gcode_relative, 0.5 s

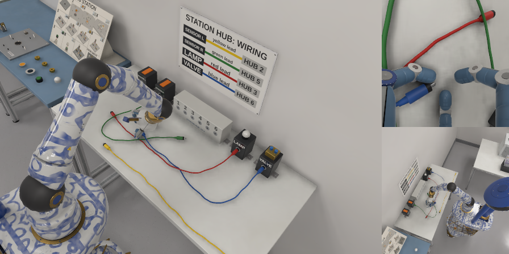R 517 160 10, 1 58 -81, 86 41 30, 29, tips 0 -23 133, 19 11 132, -20 12 133. Base. Camera -17 -563 970, 53 43 -73, 68 -73 6

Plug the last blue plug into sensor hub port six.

G91 G1 X2.0 Y-6.6 Z0.0 A0.0 B0.0 C-0.5 S29.5
